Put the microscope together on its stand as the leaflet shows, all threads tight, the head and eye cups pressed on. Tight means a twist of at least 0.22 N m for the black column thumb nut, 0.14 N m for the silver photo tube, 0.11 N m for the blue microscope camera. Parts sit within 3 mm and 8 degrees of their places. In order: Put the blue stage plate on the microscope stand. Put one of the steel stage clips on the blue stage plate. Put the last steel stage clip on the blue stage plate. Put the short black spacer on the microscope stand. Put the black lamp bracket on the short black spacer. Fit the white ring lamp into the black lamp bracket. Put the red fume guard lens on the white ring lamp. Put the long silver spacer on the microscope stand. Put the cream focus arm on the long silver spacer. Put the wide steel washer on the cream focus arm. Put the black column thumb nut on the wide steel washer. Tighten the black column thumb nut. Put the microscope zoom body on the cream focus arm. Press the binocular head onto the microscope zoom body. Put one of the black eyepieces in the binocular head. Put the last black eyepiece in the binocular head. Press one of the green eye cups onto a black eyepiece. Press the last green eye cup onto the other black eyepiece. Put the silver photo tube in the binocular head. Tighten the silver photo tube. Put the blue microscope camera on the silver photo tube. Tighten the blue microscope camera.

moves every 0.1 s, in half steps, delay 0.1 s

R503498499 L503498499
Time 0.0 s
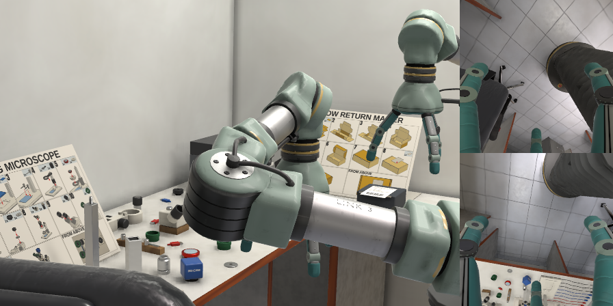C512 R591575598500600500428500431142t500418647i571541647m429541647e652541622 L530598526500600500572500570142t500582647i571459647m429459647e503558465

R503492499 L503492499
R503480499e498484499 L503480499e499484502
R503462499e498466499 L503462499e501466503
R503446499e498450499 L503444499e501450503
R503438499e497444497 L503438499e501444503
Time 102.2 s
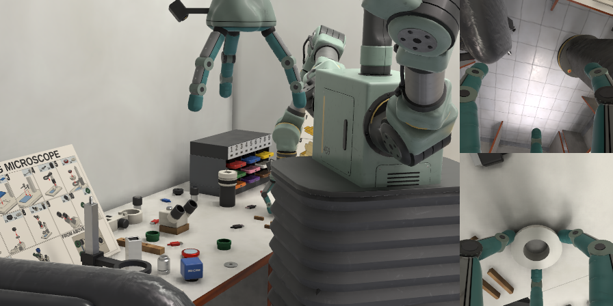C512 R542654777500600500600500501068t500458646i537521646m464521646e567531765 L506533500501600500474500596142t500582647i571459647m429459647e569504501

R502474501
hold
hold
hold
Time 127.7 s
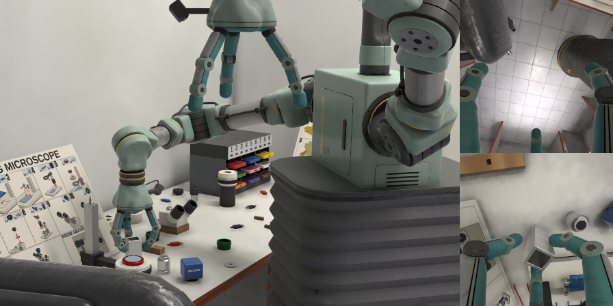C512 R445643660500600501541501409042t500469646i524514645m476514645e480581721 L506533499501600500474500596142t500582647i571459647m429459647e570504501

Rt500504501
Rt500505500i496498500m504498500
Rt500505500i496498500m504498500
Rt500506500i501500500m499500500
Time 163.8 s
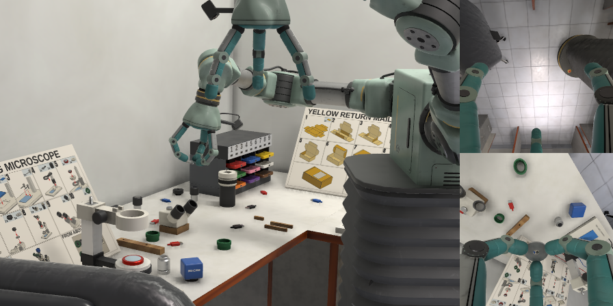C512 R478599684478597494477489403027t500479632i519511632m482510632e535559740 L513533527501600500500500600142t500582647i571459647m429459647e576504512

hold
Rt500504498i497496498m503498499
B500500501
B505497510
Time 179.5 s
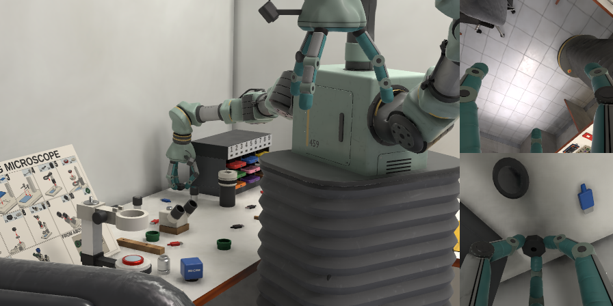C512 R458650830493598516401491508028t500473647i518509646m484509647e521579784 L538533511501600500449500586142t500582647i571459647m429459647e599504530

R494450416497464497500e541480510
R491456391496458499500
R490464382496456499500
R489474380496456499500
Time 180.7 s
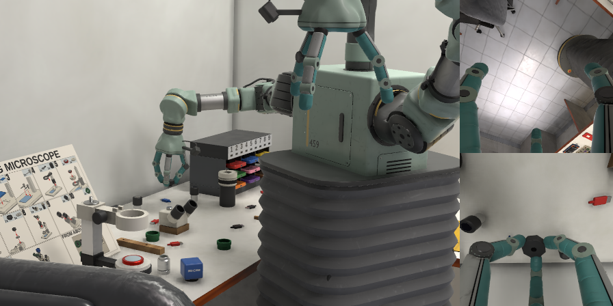C512 R453636786489599507413494451028t500474647i518510646m484509647e530571787 L538533511501600500449500586142t500582647i571459647m429459647e599504530

hold
B501501500
B507506500
B519517499
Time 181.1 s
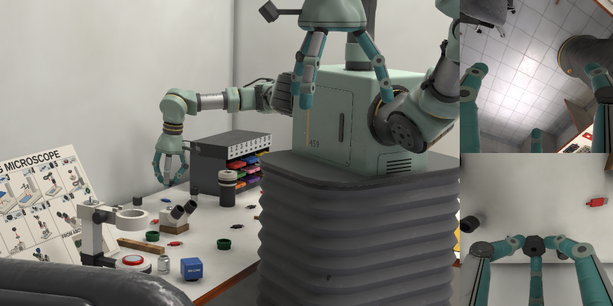C512 R453636785489599507414493450028t500474647i518510646m484509647e530571787 L538533511501600500449501586142t500582647i571459647m429459647e599504529

B530527499
B536532499
B534530499
B526523499
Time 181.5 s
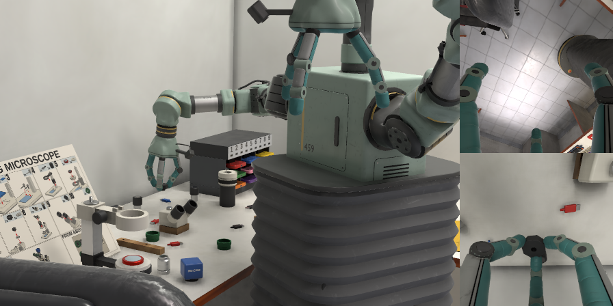C512 R448635769489599507413494450028t500474647i518510646m484509647e526571774 L533534494501600500449500586142t500582647i571459647m429459647e594504516

B513511500
hold
hold
hold
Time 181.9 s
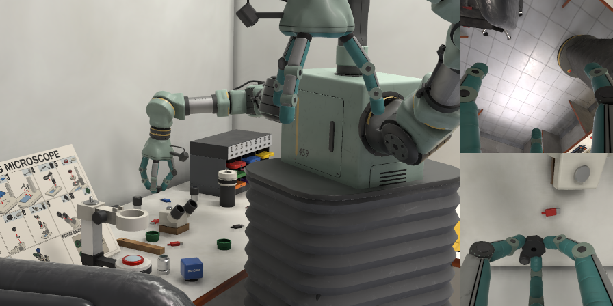C512 R446635763489599507413494451028t500474647i518510646m484509647e523572765 L531533489501600500449500586142t500582647i571459647m429459647e592504507

R497496492
hold
hold
hold
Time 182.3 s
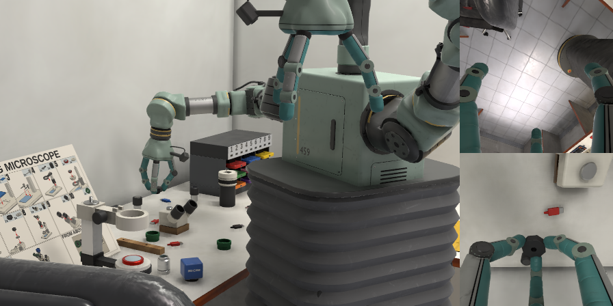C512 R446635763489599507413494450028t500474647i518510646m484509647e523571765 L530534488501600500449500586142t500582647i571459647m429459647e591504508

Ri481488490m519486488
hold
hold
hold
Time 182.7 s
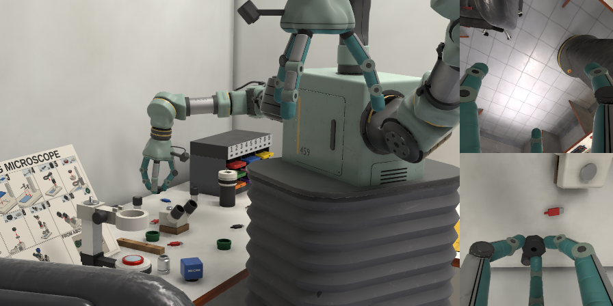C512 R446636764489599507413493451028t500474647i518509646m484509647e523571765 L531533489501600500449500586142t500582647i571459647m429459647e591504508

R498488473500490500500 L501500496
R495478447500480500500
R492466415499466502500
R490458399499460502500
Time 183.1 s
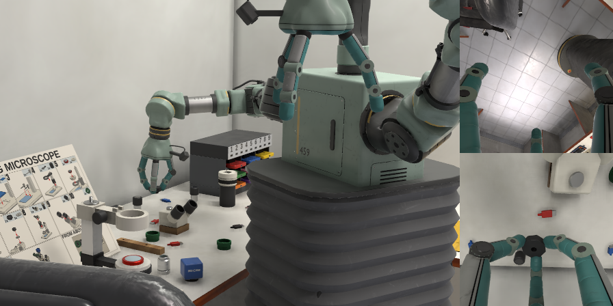C512 R445634758488599506417494444028t500474647i518509647m484509647e522571765 L530533489501600500449500586142t500582647i571459647m429459647e591504508

R488454388499456502500
R489454386499454502500e459486495
R490456384499454502500e454490492
R491456387499452502500e448490490
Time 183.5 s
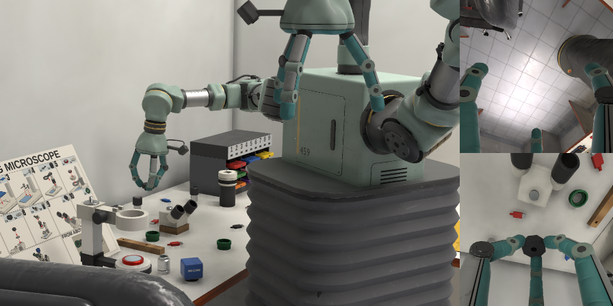C512 R443626738486599502436493424028t500474647i518509647m484509647e517567765 L531533489501600500449500586142t500582647i571459647m429459647e591504508

R489454386499452504500
R486452387499454504500
R485452385500454504500
R488454383500454504500
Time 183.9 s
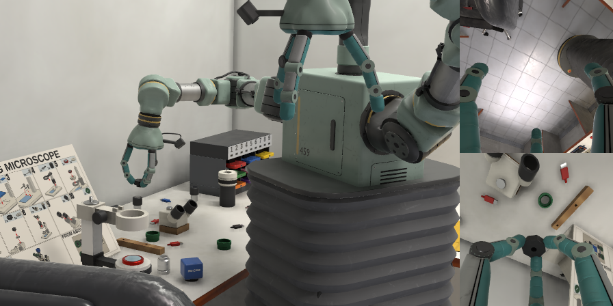C512 R441618718484599498460491409028t500474647i518509647m484509647e507565763 L531533489501600500449500586142t500582647i571459647m429459647e591504508

R488456383500454504500
R490454384500454506500t500518492m518485489
R489452382500454506500
R489452382502454507500
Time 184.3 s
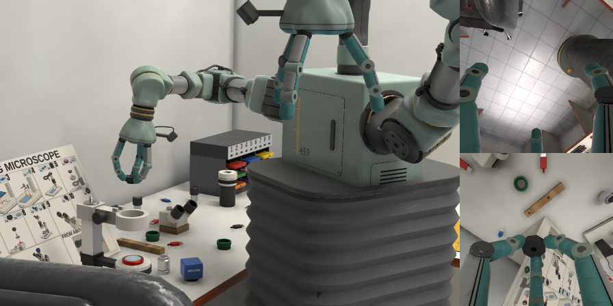C512 R438611696482598494488491401028t500474647i518509647m484509647e493560757 L530533489501600500449500586142t500582647i571459647m429459647e591504508

R487452381502454507500
R489456382502454507500
R489458382501454509500e415460426
R490460382503454510500e419458423
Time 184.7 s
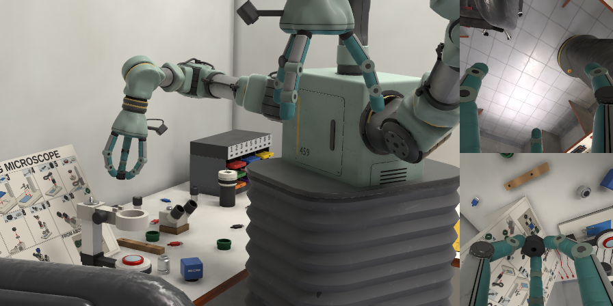C512 R436603675480598490517493402028t500474647i518509646m483509647e476555747 L531533489501600500449500586142t500582647i571459647m429459647e591504508

R489458382502454512500
R489458382503454510500
R487462381503454510500
R486468383503456510500
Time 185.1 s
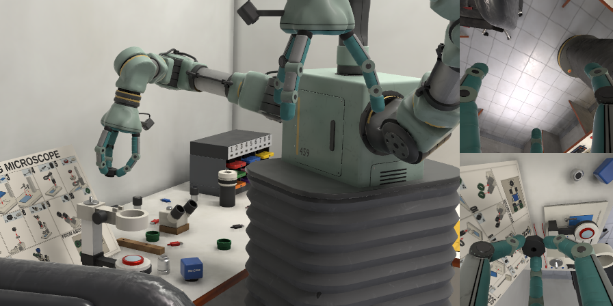C512 R433596653478596485545497411028t500474647i518509646m483509647e462548732 L531533489501600500449500586142t500582647i571459647m429459647e591504508

R487476390502460512500
R490484399502464512500
R492498422503470510500
R495508442502476507500
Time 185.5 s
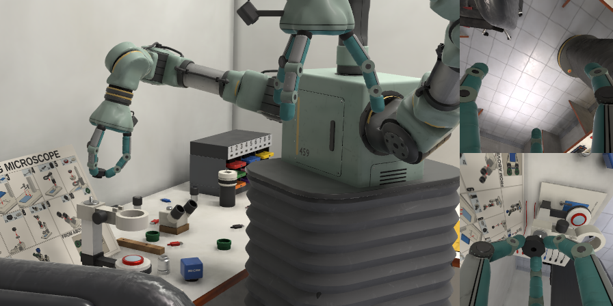C512 R431592633476595482566502425028t500474647i518509646m483509647e453543716 L531533489501600500449500586142t500582647i571459647m429459647e591504508

R497508469
hold
hold
hold
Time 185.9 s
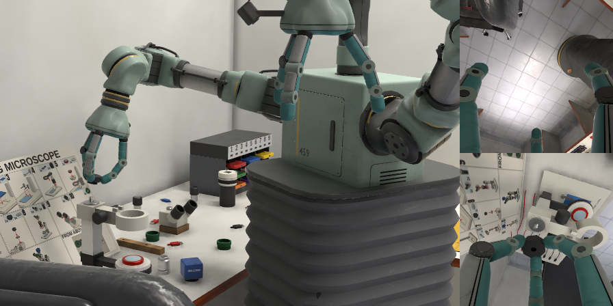C512 R430594627475595481571504430028t500474647i518509646m483509647e450542709 L531533489501600500449500586142t500582647i571459647m429459647e592504508

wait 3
R501498503
R500500504
hold
hold
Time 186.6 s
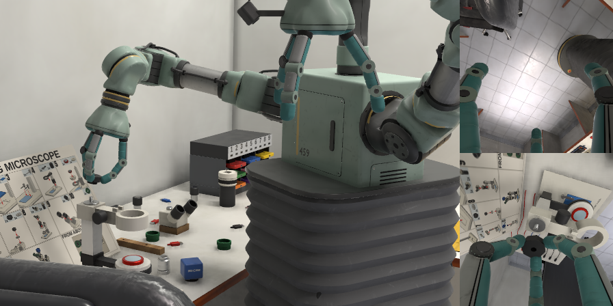C512 R430594627475595480571504430028t500474647i518509646m483509647e450542709 L531533489501600500449500586142t500582647i571459647m429459647e592504508

hold
R503510503500498500500
R503522503502498501500t500519491i482488490
R502530505
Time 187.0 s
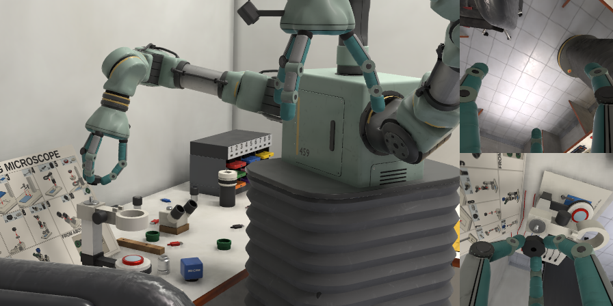C512 R430595628476595480572504430028t500474647i518509646m483509647e450543709 L531533489501600500449500586142t500582647i571459647m429459647e592504508

R501526503
R501520503
R501516503
R501510503
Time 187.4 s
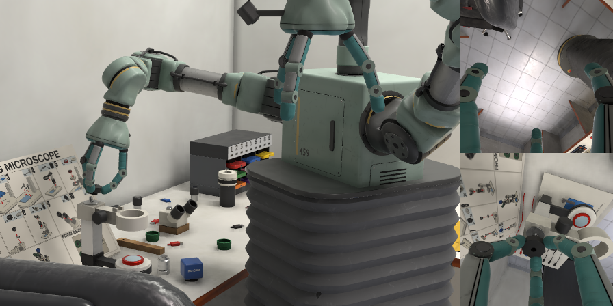C512 R430600628475595481572505431028t500474646i518509646m483509647e449545710 L531533489501600500449500586142t500582647i571459647m429459647e592504508

R501506503
R497502501
R496500500501498498500
R494498500501498496500
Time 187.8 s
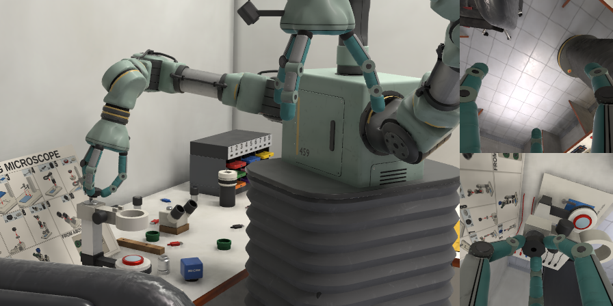C512 R430601628475595481572505431028t500474646i518509646m483509647e449546710 L531533489501600500449500586142t500582647i571459647m429459647e592504508

R492498499503500493500
R492498499504500484500
R492498499507500477500
R492498499508500475500
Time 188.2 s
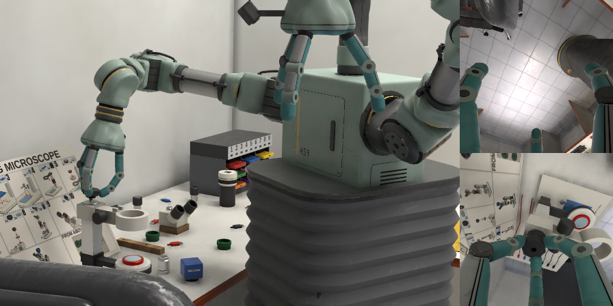C512 R428601628482597483572501431028t500474646i518509646m483509647e449546708 L531533489501600500449500586142t500582647i571459647m429459647e592504508

R494500500508500475500
R497504501
R501508503
R503508503501500498500
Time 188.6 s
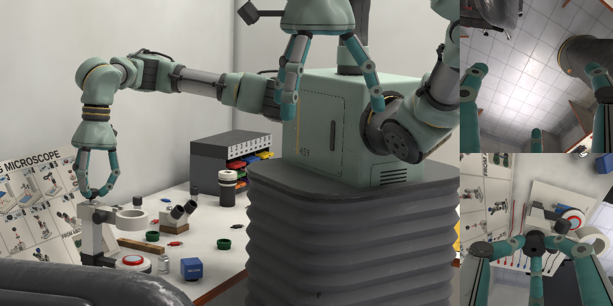C512 R428602627495599487572495431028t500474646i518509647m483509647e447546704 L531533489501600500449500586142t500582647i571459647m429459647e592504508

hold
hold
hold
R501500503500516500500
R501500503500534500500e498494493
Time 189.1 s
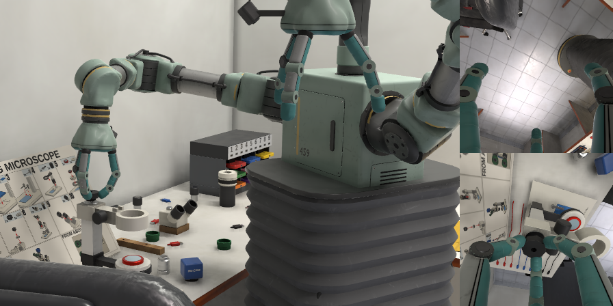C512 R428603627496599487572494431028t500474646i518510647m483509647e447546704 L531533489501600500449500586142t500582647i571459647m429459647e592504508

R502500501500546500500
R502500501500548500500
R502500501500546500500
R504500501500546500500
